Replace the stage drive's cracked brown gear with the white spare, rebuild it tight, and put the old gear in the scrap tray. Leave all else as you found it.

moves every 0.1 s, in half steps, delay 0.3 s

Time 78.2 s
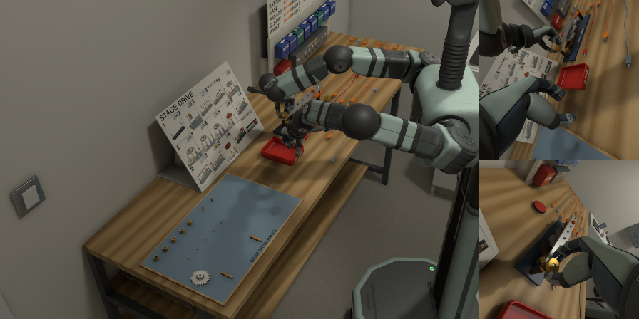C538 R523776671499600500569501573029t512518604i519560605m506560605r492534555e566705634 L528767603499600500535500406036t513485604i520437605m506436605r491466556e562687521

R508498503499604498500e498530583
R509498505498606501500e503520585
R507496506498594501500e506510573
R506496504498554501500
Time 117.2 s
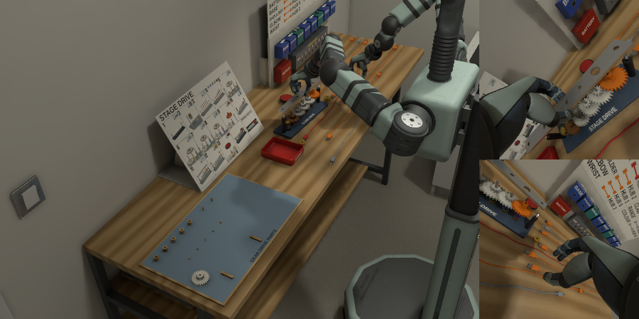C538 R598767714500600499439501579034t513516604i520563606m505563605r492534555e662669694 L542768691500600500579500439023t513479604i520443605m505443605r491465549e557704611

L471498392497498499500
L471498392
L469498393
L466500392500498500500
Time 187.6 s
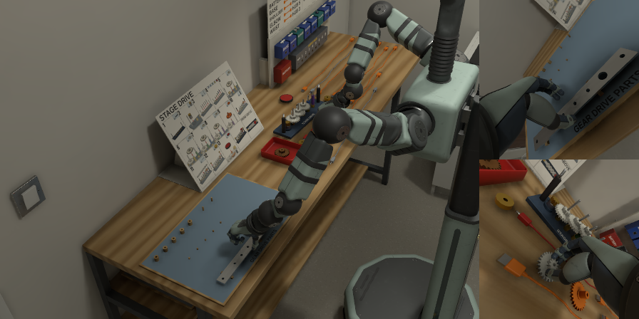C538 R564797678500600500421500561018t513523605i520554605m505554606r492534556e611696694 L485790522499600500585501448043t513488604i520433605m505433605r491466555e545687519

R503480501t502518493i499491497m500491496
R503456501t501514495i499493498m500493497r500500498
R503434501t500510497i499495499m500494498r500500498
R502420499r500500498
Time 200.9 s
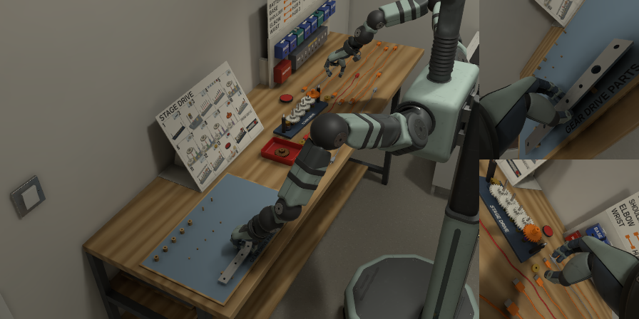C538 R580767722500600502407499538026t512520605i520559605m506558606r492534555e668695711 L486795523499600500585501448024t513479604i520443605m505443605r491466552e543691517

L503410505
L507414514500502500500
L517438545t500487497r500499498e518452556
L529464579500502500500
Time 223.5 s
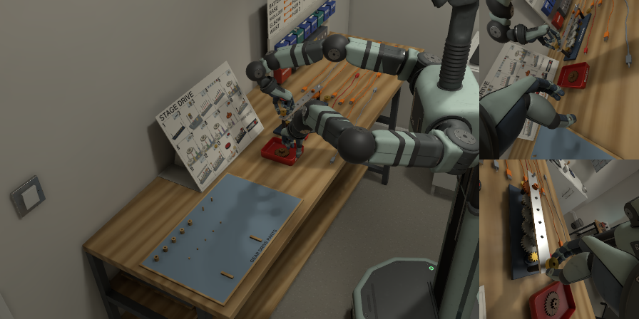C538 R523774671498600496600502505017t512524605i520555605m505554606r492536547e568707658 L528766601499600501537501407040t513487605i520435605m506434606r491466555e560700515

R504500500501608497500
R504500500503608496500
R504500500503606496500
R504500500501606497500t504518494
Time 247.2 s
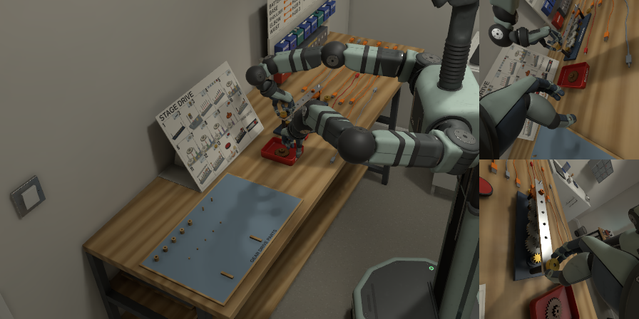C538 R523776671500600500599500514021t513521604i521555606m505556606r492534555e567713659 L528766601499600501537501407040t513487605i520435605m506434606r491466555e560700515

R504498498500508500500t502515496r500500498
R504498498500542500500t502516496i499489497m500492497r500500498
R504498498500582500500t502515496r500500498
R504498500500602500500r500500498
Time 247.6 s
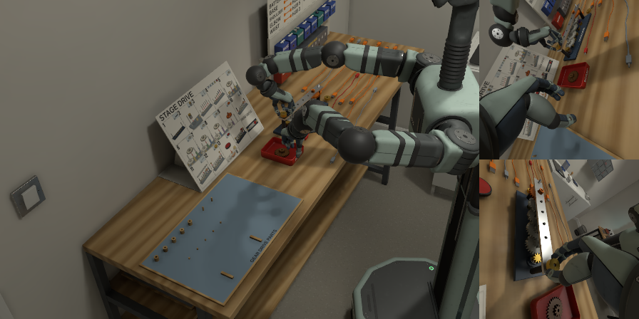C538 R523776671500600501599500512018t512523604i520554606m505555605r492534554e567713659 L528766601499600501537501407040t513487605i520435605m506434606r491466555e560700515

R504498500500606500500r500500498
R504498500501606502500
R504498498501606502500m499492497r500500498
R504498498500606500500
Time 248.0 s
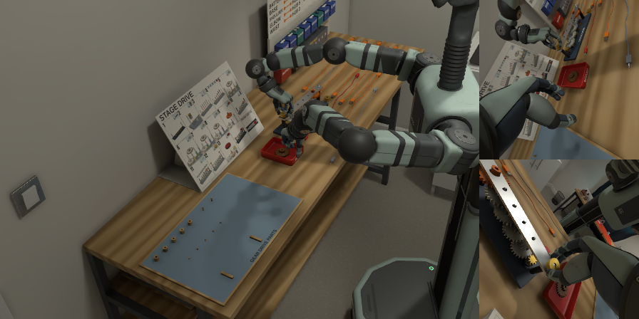C538 R523776671500600500588500453018t511524604i521553606m506555605r492534551e569713665 L528766601499600501537501407040t513487605i520435605m506434606r491466555e560700515

R502498499500606500500t504515495r500501498
R502498499501606502500
R502498499501606502500
R502498499501608502500i497489496r500501499
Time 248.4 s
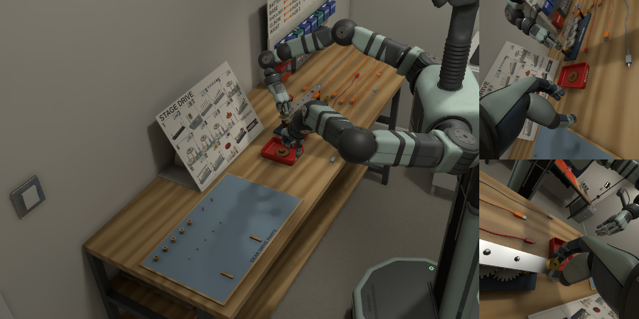C538 R523776671501600500529500404018t511524604i521553606m505555605r492534549e578703678 L528766601499600501537501407040t513487605i520435605m506434606r491466555e560700515

R503498501500608500500e570478549
R503498501500606500500
R503498501501604502500
R502498499501606502500
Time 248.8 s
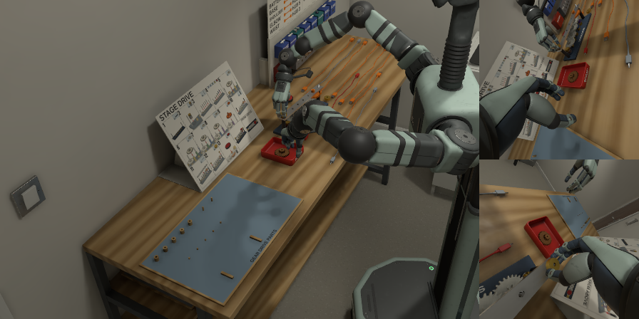C538 R523776671501600500451501413018t512523604i521553606m505554605r492536548e593693689 L528766601499600501537501407040t513487605i520435605m506434606r491466555e560700515

R502498499502608499500
R503498501502608499500
R503500501503606501500e447472441
R503500501503604501500
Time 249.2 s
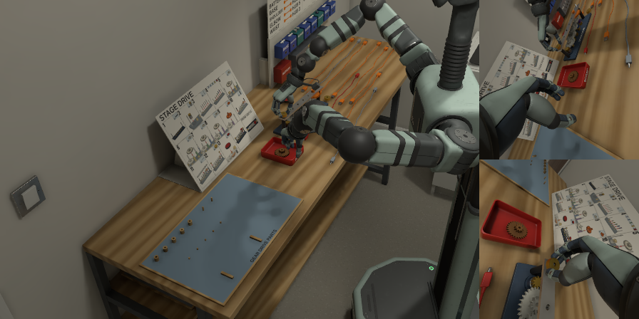C538 R523776671501600499404501473018t513524604i520554606m505554605r492536547e604689695 L528766601499600501537501407040t513487605i520435605m506434606r491466555e560700515

R503498501502606499500
R503498501500608500500
R503498501500608500500t501515496m500495498
R504498500502608499500
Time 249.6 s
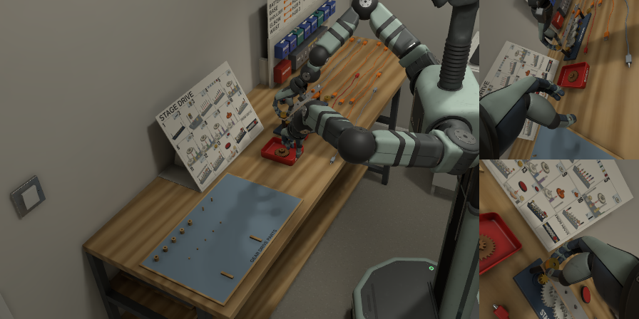C538 R523776671501600500413501549018t513523604i520554606m505554605r492536547e594683684 L527766601499600501537501407040t513487605i520435605m506434606r491466555e560700515

R505500502502608499500e439532390
R505500502502606499500e449534380
R505500502502606499500e455550382
R505498502501596502500e459566404
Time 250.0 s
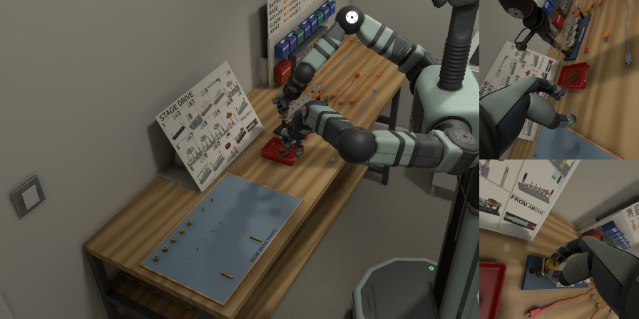C538 R523776671501600499475501597018t513523604i520553605m505553605r492536547e579685663 L527766601499600501537501407040t513487605i520435605m506434606r491466555e560700515

R505498502500580500500t501517495m500496499
R505500502500574500500e471596443
R503500501499574503500e476590454
R504498498500574500500e487578482
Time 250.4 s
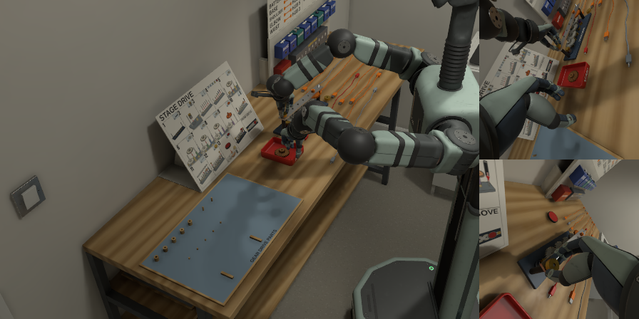C538 R523776671500600500547500588018t512522604i520553605m505553604r492536547e569694640 L527766601499600501537501407040t513487605i520435605m506434606r491466555e560700515

R504498498499576498500
R504500498499590498500t505516496m500493498e490554549
R506500499498602501500e496534575
R506500499498606501500e505528584
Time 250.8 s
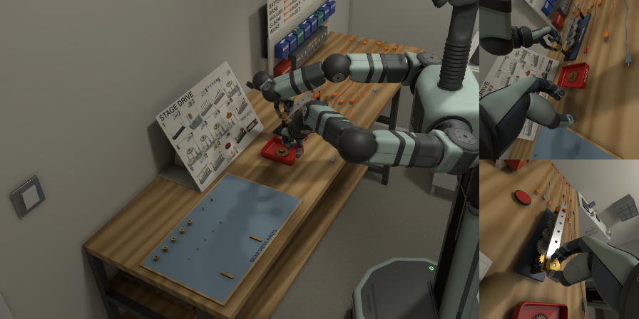C538 R523776671499600500586501551018t510523604i520553605m505555605r492536547e565711632 L528766601499600501537501407040t513487605i520435605m506434606r491466555e560700515

R504498500500608500500e505518580
R504498500500608500500e509508569
R504498500498594501500e511490557
R504498500498556501500
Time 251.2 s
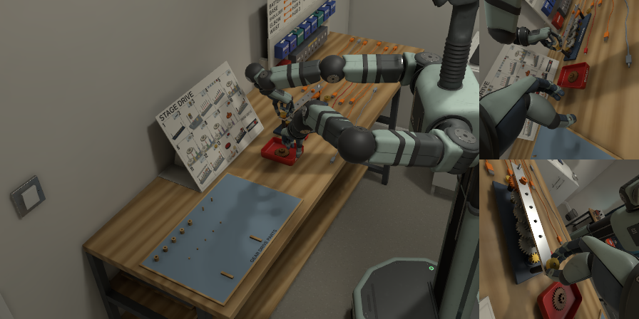C538 R523776671500600501598501478018t512524604i520554606m506554605r492536547e564719645 L528766601499600501537501407040t513487605i520435605m506434606r491466555e560700515

hold
hold
hold
hold
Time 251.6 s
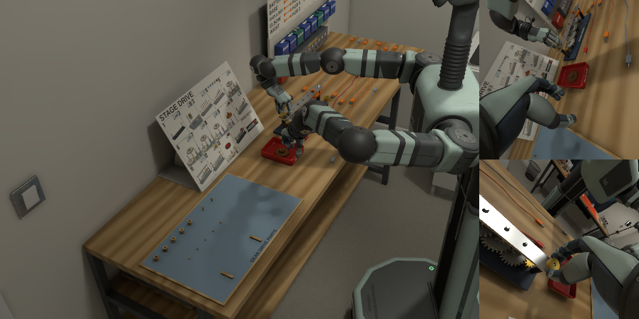C538 R523776671500600500573500431018t512524604i520554606m506555606r492536547e566718656 L528766601499600501537501407040t513487605i520435605m506434606r491466555e560700515

Re498518496
hold
Rt502509497i499493498m500495498
Rt500502500i500499500m500499500
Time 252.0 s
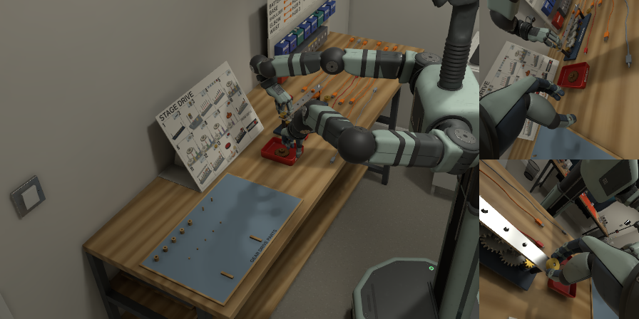C538 R523776671500600500572500431018t512524604i520554606m506555606r492536547e566718656 L528766601499600501537501407040t513487605i520435605m506434606r491466555e560700515

R504500498501498502500t500499500i500501500m500501500
hold
R504500500500480500500t500499500i499500500m500501500
R504498500500440500500t500499500i500501500m500501500
R505498497500408500500t500496500i500504500m500504500e493486457
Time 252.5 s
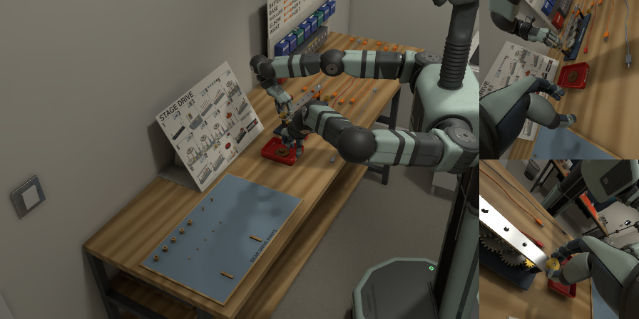C538 R523776671500600500573500432020t512523604i521555606m506556606r492536547e566719656 L528766601499600501537501407040t513487605i520435605m506434606r491466555e560700515

R505498497500396500500i500505499m500505499r500499503
R505498497500396500500t501497500i499503499r500498505
R505496497501394502500m500501499r500498506
R506496499501392502500m500499500r500499505
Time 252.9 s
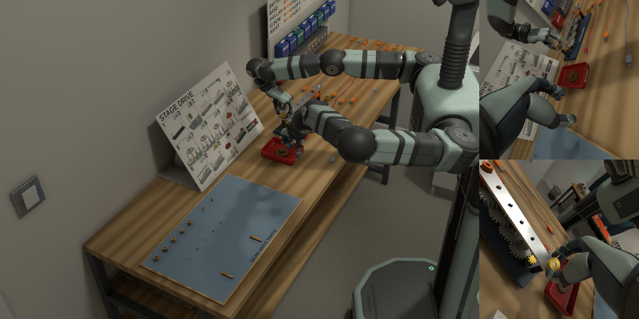C538 R523776671500600500594500465024t511521604i521558606m505558606r492536547e565716650 L527766601499600501537501407040t513487605i520435605m506434606r491466555e560700515

R504496500500394500500i500499500
R502498499500396500500
R502500499501396502500r500500501
R503498501501394502500
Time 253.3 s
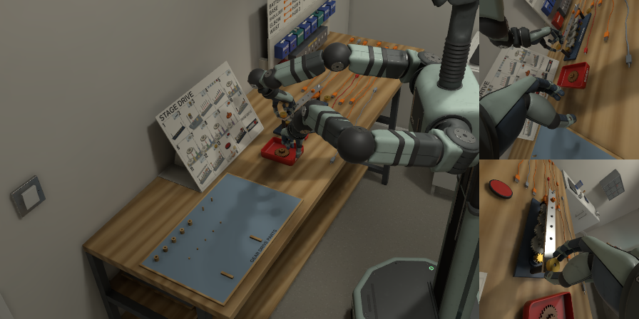C538 R523776671500600500590501543030t512518604i520561605m505561605r492534554e566702635 L527766601499600501537501407040t513487605i520435605m506434606r491466555e560700515

R504498500501394502500e536444483
R503498501501394502500e532440525
R501498502500394500500e528442555
R501498502500392500500
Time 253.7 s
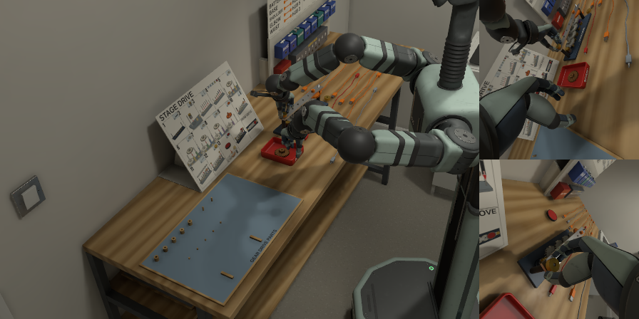C538 R523776671500600500534500594029t512518604i520560605m505561605r492534555e573689622 L527766601499600501537501407040t513487605i520435605m506434606r491466555e560700515

R501500502501392502500e524462555
R500498500501394502500
R502498499500394500500
R503498501500394500500
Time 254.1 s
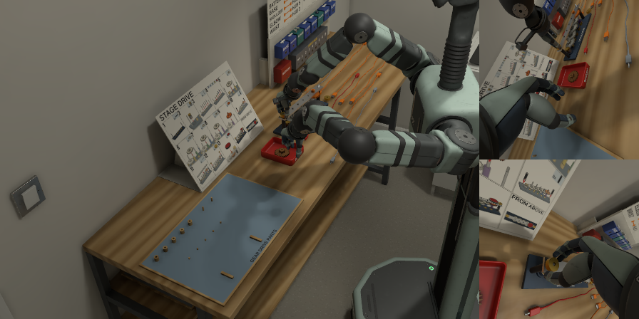C538 R523776671501600500456501590029t512518604i520560605m505561605r492534555e580676630 L528766601499600501537501407040t513487605i520435605m506434606r491466555e560700515

R501498502498394501500
R499498503498392501500
R501498502498392501500
R501498502500392500500
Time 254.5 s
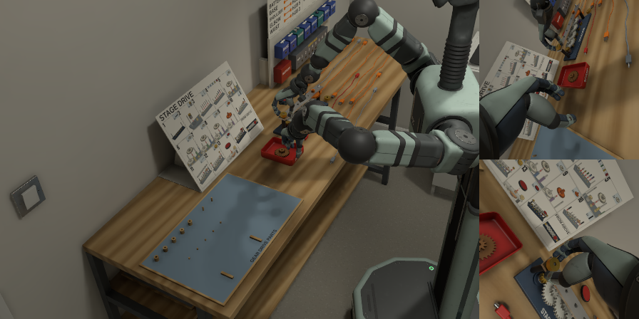C538 R523776671501600501405501532029t512518604i520560605m505561605r492534555e585671646 L528766601499600501537501407040t513487605i520435605m506434606r491466555e560700515

R503498501500392500500
R502500499500390500500
R502500499498392501500
R504500498500398500500
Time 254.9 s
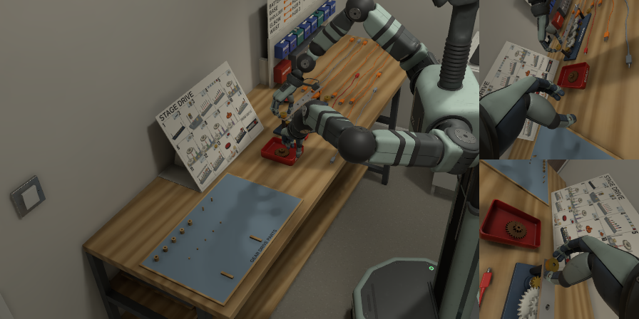C538 R523776671500600500411500455029t512518604i520560605m505561605r492534555e586677665 L528766601499600501537501407040t513487605i520435605m506434606r491466555e560700515

R504500498500408500500
R505500497500414500500
R504500503503416501500e487598524
R504498505503414501500e483576497
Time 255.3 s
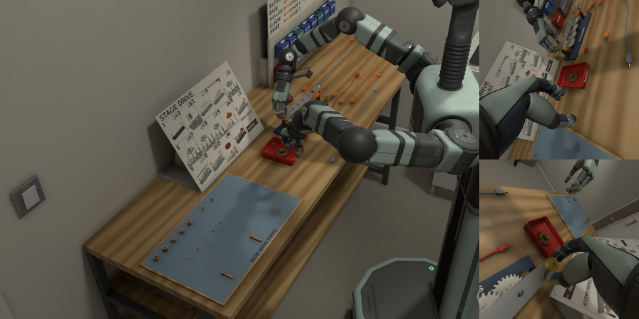C538 R523776671500600500470500404029t512518604i520560605m505561605r492534555e580694675 L527766601499600501537501407040t513487605i520435605m506434606r491466555e560700515

R505494497499406498500
R506496495501400497500e462546443
R506498493501394497500e461522428
R504496494502392499500e466504428
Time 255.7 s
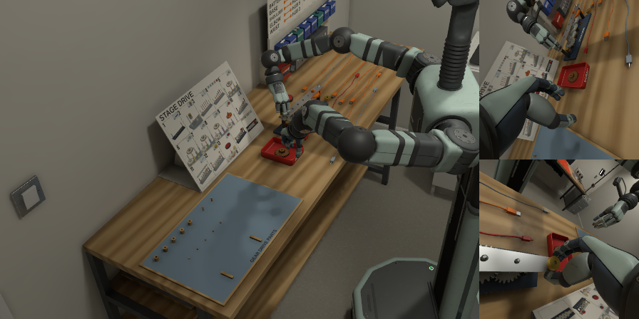C538 R523777672499600501535501406029t512518604i520560605m505561605r492534555e577713680 L528766601499600500537501407040t513487605i520435605m506434606r491466555e560700515

R504496494501392502500e474490435
R505494496501392502500e481472441
R505496497502416499500
R505496497502456499500
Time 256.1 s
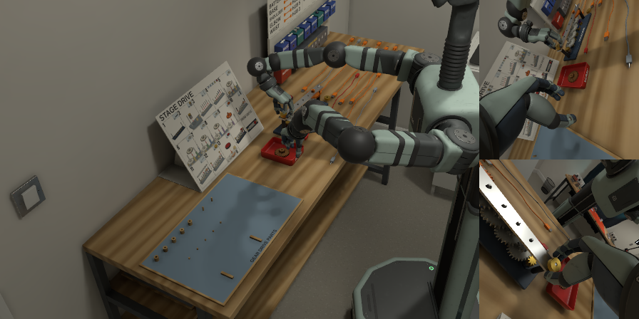C538 R523777672500600500590500456029t512518604i520560605m505561605r492534555e570719668 L527766601499600501537501407040t513487605i520435605m506434606r491466555e560700515

hold
hold
hold
Rt500503500i500498500m500497500
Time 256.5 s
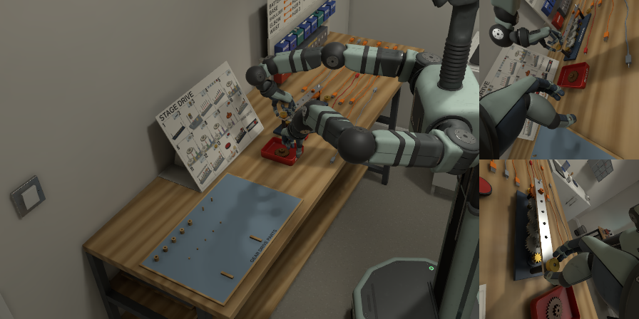C538 R523776671500600500599500514029t512518604i520560605m505561605r492534555e567714659 L528766601499600501537501407040t513487605i520435605m506434606r491466555e560700515

Rt500505500i500496500m500495500
R505498497500502500500i500496500m500495500
Rt500504500i500496500m500495500
R504498500500502500500t500499500i500496500m500495500
